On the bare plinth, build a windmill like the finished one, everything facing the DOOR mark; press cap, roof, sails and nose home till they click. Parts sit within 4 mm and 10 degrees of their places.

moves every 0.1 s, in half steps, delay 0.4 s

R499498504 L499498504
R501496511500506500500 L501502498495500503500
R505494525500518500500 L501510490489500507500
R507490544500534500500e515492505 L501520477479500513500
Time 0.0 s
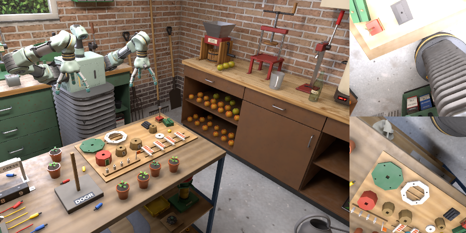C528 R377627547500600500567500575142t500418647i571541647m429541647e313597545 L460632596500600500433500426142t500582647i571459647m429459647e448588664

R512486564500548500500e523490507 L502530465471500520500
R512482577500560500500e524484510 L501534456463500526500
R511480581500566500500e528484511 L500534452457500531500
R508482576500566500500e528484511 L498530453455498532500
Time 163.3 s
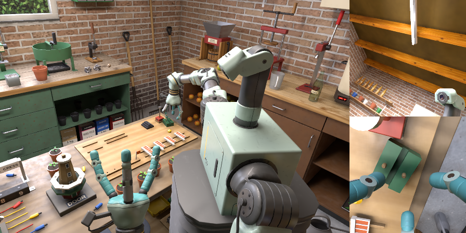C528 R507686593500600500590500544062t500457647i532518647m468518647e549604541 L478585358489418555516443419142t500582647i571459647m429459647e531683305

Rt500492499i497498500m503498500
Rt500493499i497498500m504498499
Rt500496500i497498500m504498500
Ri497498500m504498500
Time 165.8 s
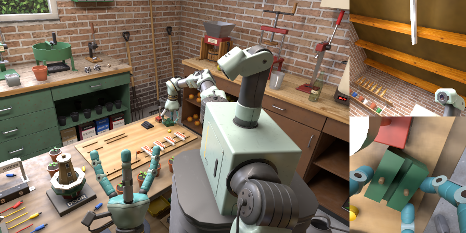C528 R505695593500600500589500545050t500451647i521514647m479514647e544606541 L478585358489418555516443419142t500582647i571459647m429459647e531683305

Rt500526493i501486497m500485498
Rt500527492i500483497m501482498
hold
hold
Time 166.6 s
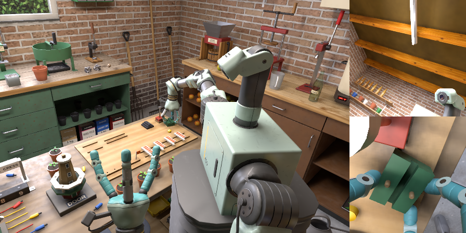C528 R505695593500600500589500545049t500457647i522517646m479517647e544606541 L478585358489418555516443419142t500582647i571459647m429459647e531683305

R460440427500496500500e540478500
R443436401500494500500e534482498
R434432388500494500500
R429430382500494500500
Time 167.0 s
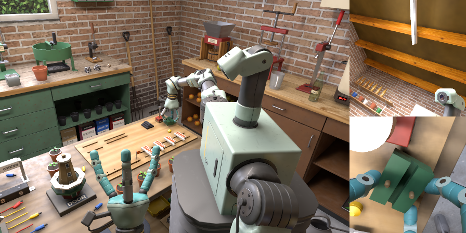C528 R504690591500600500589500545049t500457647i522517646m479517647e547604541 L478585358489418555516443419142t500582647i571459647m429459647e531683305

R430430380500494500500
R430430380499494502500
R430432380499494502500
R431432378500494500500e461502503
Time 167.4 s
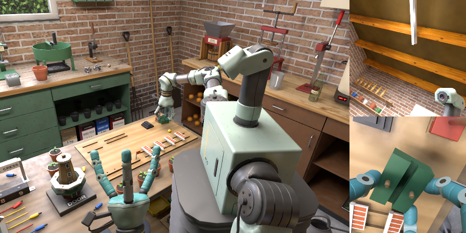C528 R493680573500600500587500549049t500457647i522517646m479517647e553601541 L478585358489418555516443419142t500582647i571459647m429459647e531683306

R429432378500494500500
R427432377500494500500
R429436378500494500500
R429438378500494500500
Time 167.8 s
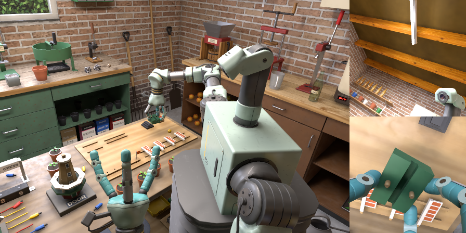C528 R481668553500600501586500552049t500457647i522517646m479517647e550598541 L478585358489418555516443419142t500582647i571459647m429459647e531683306

R429440376498492499500
R427440375
R426442373499492502500
R426444373499494502500
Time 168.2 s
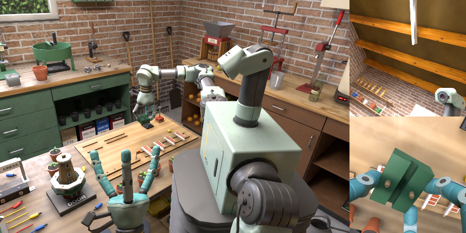C528 R468658533500600501584500555049t500457647i522517646m479517647e538600541 L478585358489418555516443419142t500582647i571459647m429459647e531683306

R426448373500492500500
R426452373500494500500e369494449 Le498500501
R424456372500494500500
R425458370500494500500
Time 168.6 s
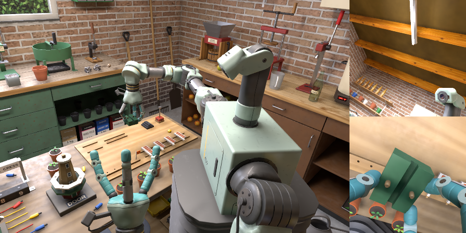C528 R454648512499600501581500558049t500457647i522517646m479517647e519602538 L478585358489418555516443419142t500582647i571459647m429459647e531683306

R425464370500492500500
R423468368499492502500
R423474368499492502500
R424480366499494502500
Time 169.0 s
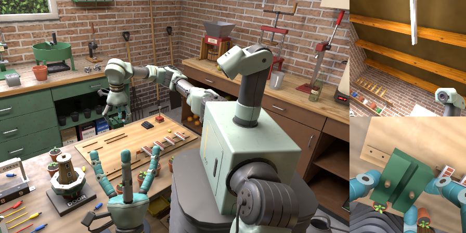C528 R442642493499600501579500561049t500457647i522517646m479517647e502601532 L478585358489418555516443419142t500582647i571459647m429459647e531683306

R423486368501494502500
R425492370501494502500
R429498378501494502500
R439504391499494502500
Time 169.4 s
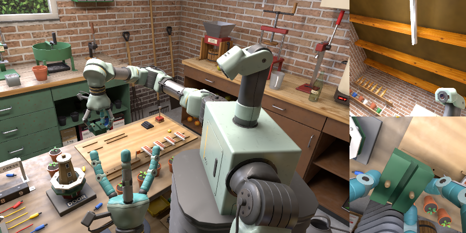C528 R427637468500600501576500565049t500457647i522517646m479517647e477597513 L478585358489418555516443419142t500582647i571459647m429459647e531683306

R450506411
R466512439499496502500
R481516465
R494514486
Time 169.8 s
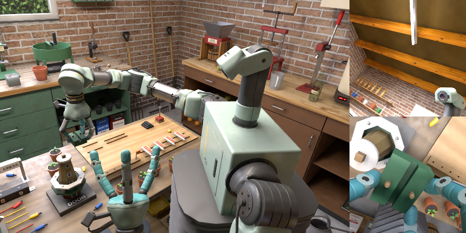C528 R414636447499600501574500567049t500457647i522517646m479517647e463595494 L478585358489417555516444419142t500582647i571459647m429459647e531683306

hold
R502500499
hold
hold
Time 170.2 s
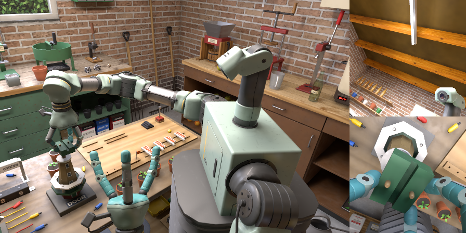C528 R409639439499600501573500568049t500457647i522517646m479517647e459596486 L478585358489417555516444419142t500582647i571459647m429459647e531683306

hold
hold
R503496503
hold
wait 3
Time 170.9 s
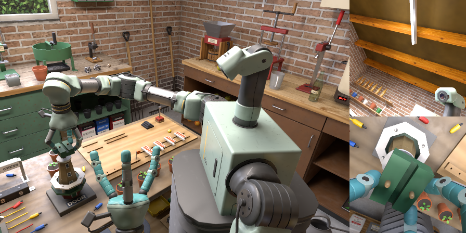C528 R409640439498600501573500568049t500457647i522517646m479517647e459597486 L478585358489418555516443419142t500582647i571459647m429459647e531683306

R501500498501500498500
R499502498
R495504496499500496500
R495504496
R495506496499500496500
R497508497
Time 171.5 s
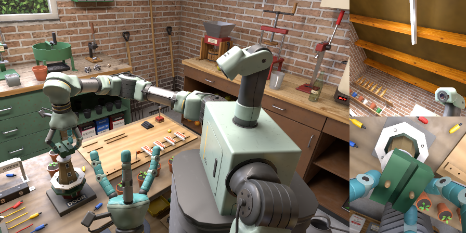C528 R409640439499600501573500568049t500457647i522517646m479517647e459597486 L478585358489418555516443419142t500582647i571459647m429459647e531683306

R499510498499500498500
R501510498
R502510499
R502510499
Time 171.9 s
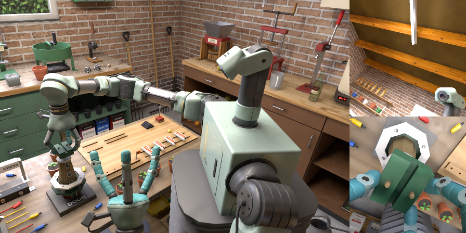C528 R407641439501600501573498568049t500457647i522517646m479517647e458597484 L478585358489418555516443419142t500582647i571459647m429459647e531683306

R504512501
R504510501
R504508501
hold
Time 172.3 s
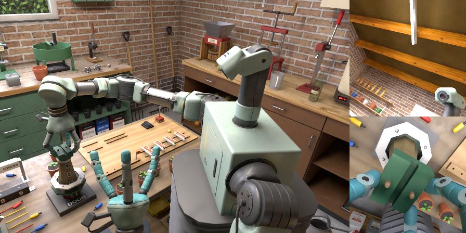C528 R407643438502600500573498568049t500457647i522517646m479517647e458598484 L478585358489418555516443419142t500582647i571459647m429459647e531683306

R502500499
hold
hold
hold
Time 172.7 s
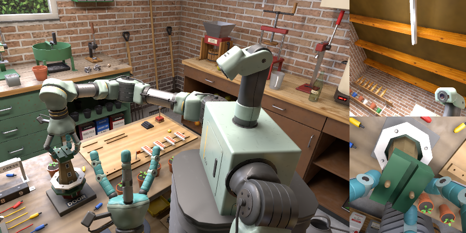C528 R407645438502600500573498568049t500457647i522517646m479517647e458600484 L478585358489418555516443419142t500582647i571459647m429459647e531683306

R502504499
R502510501
R504514501
R504518501
R502520501
R502522499
Rt500502500i500494501m499494500
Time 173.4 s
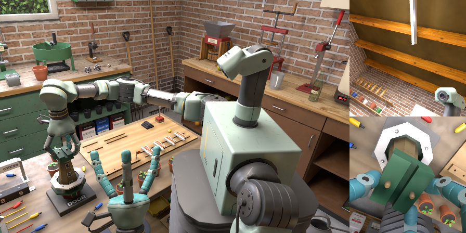C528 R407646438502600500573499568049t500457647i522517646m479517647e458600484 L479585358489418555516443419142t500582647i571459647m429459647e531683306

Rt500504500i499490501m499490500
R502510501t500506500i499486500m498486499
R500490500t500511499i498483498m499483498
R501484498t500514498i497481496m501483496
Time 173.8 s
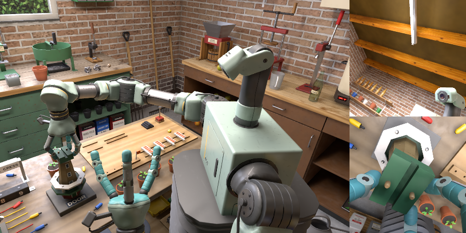C528 R407646438501600500573499568049t500456647i522517647m479517647e458601484 L479585358489418555516443419142t500582647i571459647m429459647e531683306

R501482496t500520497i497482494m502482495
R501482496
hold
hold
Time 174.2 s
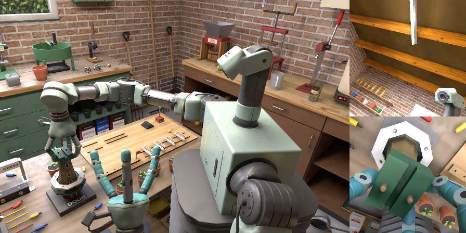C528 R407648439503600500573498568050t500453648i522513648m477513648e458601484 L478585358489418555516443419142t500582647i571459647m429459647e531683306

hold
hold
R502484499t500510498i500501499m502502499
R502486499t500508498m502501499
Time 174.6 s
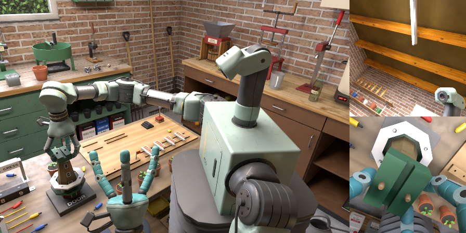C528 R407647438503600501573498569050t500451648i521512648m477511647e458601484 L478585358489418555516443419142t500582647i571459647m429459647e531683306

R502490499t500502500i500499500m500499500
R502500499t500496501i500496500m499497500
Rt500495501i502497500m497498500
R502496499t500495500i503498499m496498499
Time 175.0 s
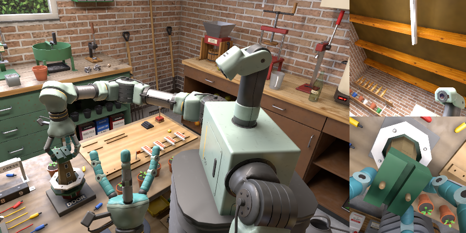C528 R407646438502600500573498568051t500454647i522516648m477515647e458600484 L478585358489418555516443419142t500582647i571459647m429459647e531683306

R502476499t500494499i507500499m493500499
R504452507502506499500t500487499i523509499m478510499
R514432536506522495500t500484499i533516497m468517497
R528428571511540493500t500490499i526514497m477514498
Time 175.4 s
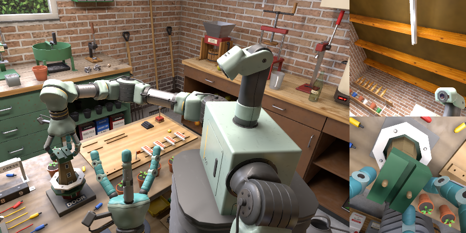C528 R407646439502600500573498568056t500448648i523516648m476515647e458600484 L478585358489418555516443419142t500582647i571459647m429459647e531683306

R544436610516560490500t500498499i510507499m492506499e533440556
R551450633520572489500t500504500i499501501m501500501e544440568
R556466645522580488500t500505500i496499501m503499501e551444572
R559482648524582491500t500506500e553456573
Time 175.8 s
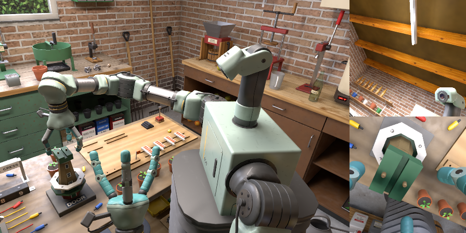C528 R409637443504600503580495560107t500433647i551528646m448529646e459593486 L478585358489417555516444419142t500582647i571459647m429459647e531683306

R561494648528582492500t500506500e556464569
R561506648529580494500e557474568
R564516647531578495500e556486563
R562524645532578497500e555494559
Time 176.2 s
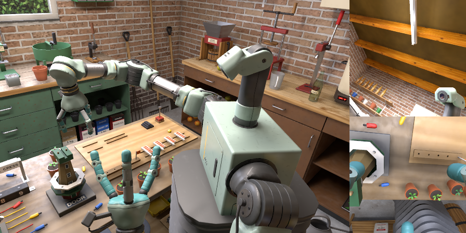C528 R418630467513599511597485519103t500438647i551529646m449529646e468583499 L478585358489418555516443419142t500582647i571459647m429459647e531683306

R563534643534576500500e551500553
R564540641535574500500e551510551
R564546639537570503500e547522550
R565550637539570503500e548534548
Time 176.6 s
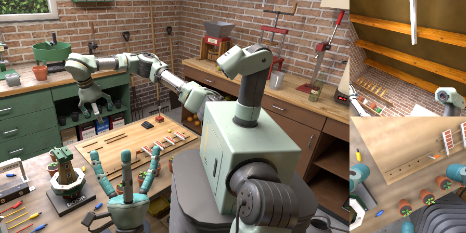C528 R429632493523595519594483470100t500442647i550529646m450529646e479580511 L478585358489418555516443419142t500582647i571459647m429459647e531683306

R565554635540568506500
R566556633542568507500
R566560633543566509500
R566562631545564512500
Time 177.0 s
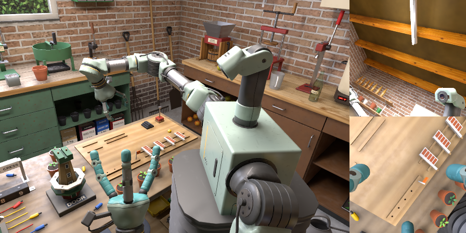C528 R439640517532591526572495431100t500442647i550529646m450529647e489583521 L478585358489418556516443419142t500582647i571459647m429459647e531683306

R567564629546562512500
R569564630546562512500
R570564628548560515500
R570566628549560517500
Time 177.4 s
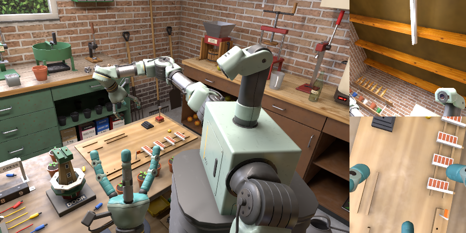C528 R451651540540585533539517409100t500442647i550529646m450529647e497591528 L478585358489418555516443419142t500582647i571459647m429459647e531683306

R570566626553558518500
R573566625554558521500
R571564622554554521500
R569558615554552523500
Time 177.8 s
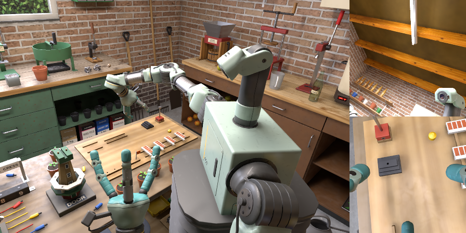C528 R463662563548578540503544410100t500442647i550529646m450529647e503599532 L478585358489418556516443419142t500582647i571459647m429459647e531683306

R563550601548544521500
R552540583540536519500
R538528560531526514500
R526518539522518509500
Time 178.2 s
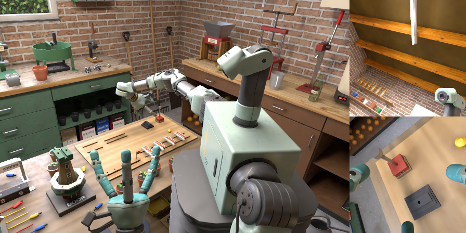C528 R475674584554570546470568433100t500442647i550529646m450529646e504607533 L478585358489418556516443419142t500582647i571459647m429459647e531683305

R515508519
hold
hold
hold
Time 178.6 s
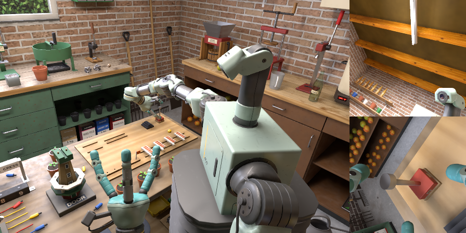C528 R483680597558565550453576455100t500442647i550529646m450529647e502613531 L478585358489418556516443419142t500582647i571459647m429459647e531683305

hold
hold
R503494497
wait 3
R501496496t500496500i497498500m503498500
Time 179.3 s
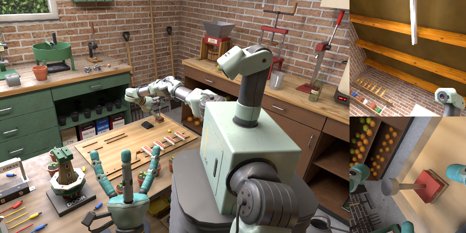C528 R483681598558564550452577458100t500442647i550529646m450529647e502614531 L478585358489418555516443419142t500582647i571459647m429459647e531683306

Rt500495501i484491500m517490500
Rt500485498i484491500
Rt500478495i487492500m513493500
Rt500480494
Rt500485496
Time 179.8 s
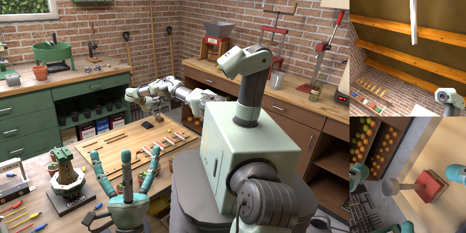C528 R483681598558564550452577458098t500440647i548528646m452528647e502614531 L478585358489418555516443419142t500582647i571459647m429459647e531683306

Rt500490497
Rt500492498
Rt500492497
Rt500492497
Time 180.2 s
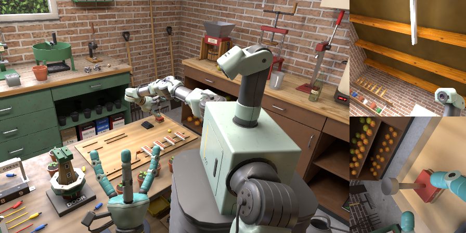C528 R483681598558564550452577458091t500415642i533519646m467519647e502614531 L478585358489418555516443419142t500582647i571459647m429459647e531683306

Rt500492497
Rt500493496
Rt500492495
R505498497t500492494
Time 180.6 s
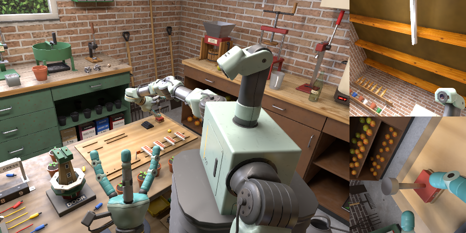C528 R483681598558564550452577458098t500404638i533519646m467519647e502614531 L478585358489418555516443419142t500582647i571459647m429459647e531683306

R508512500501498502500t500494496
R511528504t500494496
R513542506
R513548506
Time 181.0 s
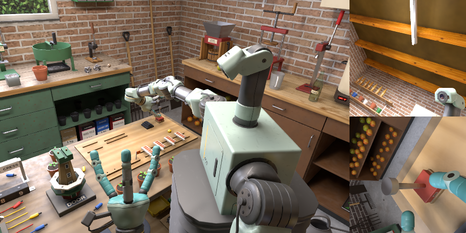C528 R483681598558564550452577458105t500394632i533519646m467519647e502614531 L478585358489418555516443419142t500582647i571459647m429459647e531683306

R511544505
R510534503
R506520500
Rt500501500
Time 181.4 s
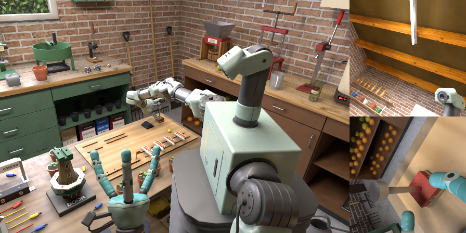C528 R485687599557564551452577458109t500388628i533519646m467519647e501618530 L478585358489418555516443419142t500582647i571459647m429459647e531683306

hold
Rt500499500
hold
Ri491495500m508495500
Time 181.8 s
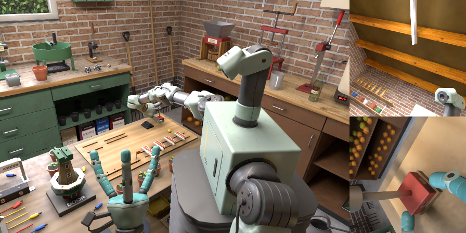C528 R485692599557564551452577458109t500389628i533519646m467519647e500622528 L478585358489418555516443419142t500582647i571459647m429459647e531683306

Ri490494501m511494501
Ri489494500m511494500
Rt500501500i489494499m511494499
Ri487494499m513493498
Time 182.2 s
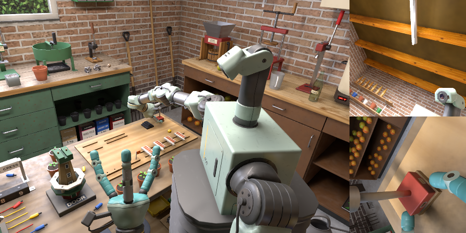C528 R485692599557564551452577458106t500388628i531518647m469518647e500622528 L478585358489418555516443419142t500582647i571459647m429459647e531683306

Ri486495498m514494497
Rt500499500m513495497
Rt500499500i486497496
hold
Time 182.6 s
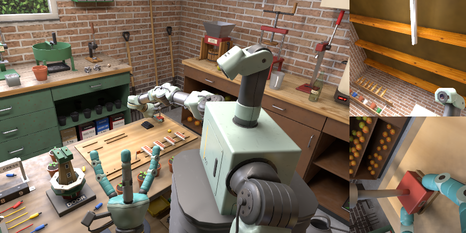C528 R485692599557564551452576457096t500389628i526512649m474513649e500622528 L478585358489418555516443419142t500582647i571459647m429459647e531683306

hold
R506474502
R503454497498498499500
R492440466487494496500
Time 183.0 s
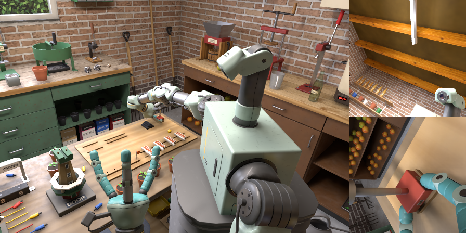C528 R485692599557565551452576457096t500388628i525512649m474512649e499622528 L478585358489418555516443419142t500582647i571459647m429459647e531683306

R476442428473488492500
R461444390462484488500
R454444371456482487500
R450442361452480485500
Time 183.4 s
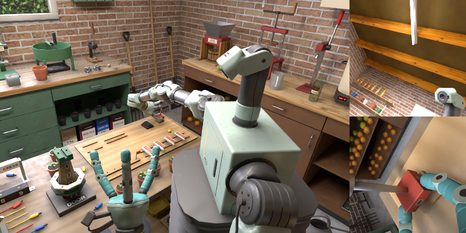C528 R485687598557565550452576455095t500389629i525511649m474511649e503617531 L478585359489418556516443419142t500582647i571459647m429459647e531683306

R450440361452478485500
R450436363454478488500
R452434364455478490500
R452430364454480492500
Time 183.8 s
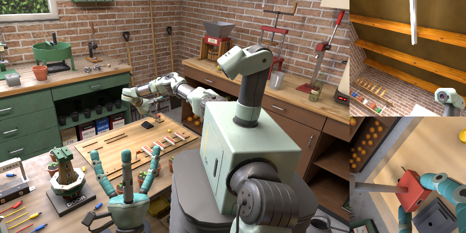C528 R477678578556572540463565434095t500389629i525511649m474511649e505608533 L478585358489418555516443419142t500582647i571459647m429459647e531683306

R450428361456480493500e459450477 Le498498501
R448428363457478495500e452446471
R449426365459478498500
R451428366459478498500
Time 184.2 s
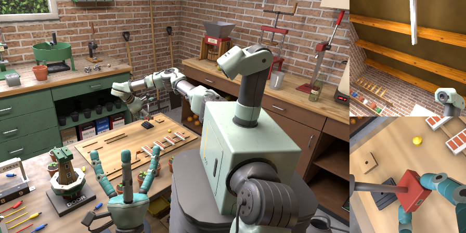C528 R468668556556578527477547415095t500389629i525511649m474511649e503602532 L478585358489418555516443419142t500582647i571459647m429459647e531683306

R451428366458478500500
R449430365460478500500
R449430365460478502500
R447432365461478503500
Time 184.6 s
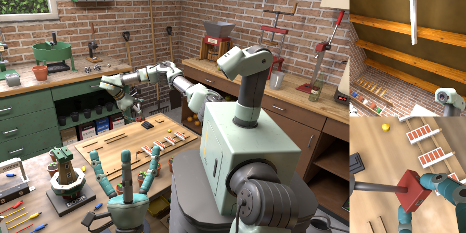C528 R459657532555582515489524404095t500389629i525511649m474511649e496594528 L478585358489418555516443419142t500582647i571459647m429459647e531683305

R447434367461476505500
R445438366460476507500
R445442366460476509500
R442448363462476509500
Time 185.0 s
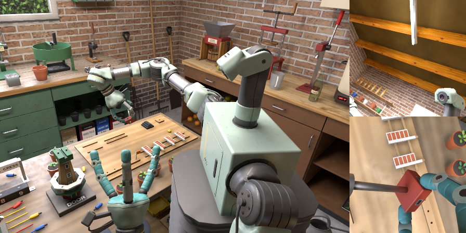C528 R449645509553585502502501400095t500389629i525511649m474510649e488588521 L478585358489418555516443419142t500582647i571459647m429459647e531683305

R440452362461476511500
R438460362460474513500
R436466361460474513500
R434476361462474515500
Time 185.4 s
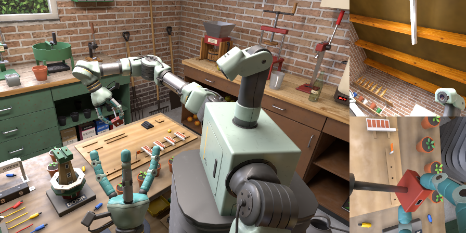C528 R439636486549586490517479404095t500389629i525511649m474510649e478584512 L478585358489418555516443419142t500582647i571459647m429459647e531683305

R431484362461474517500
R430498366461474519500
R432508374463476520500
R439518391467478519500
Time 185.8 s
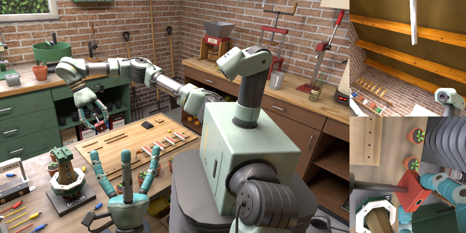C528 R427630463546586478534460415095t500389629i525511649m474510649e467584498 L478585358489418555516443419142t500582647i571459647m429459647e531683305

R449522413474482517500
R466526441481488513500
R481526465
R494518486494498505500
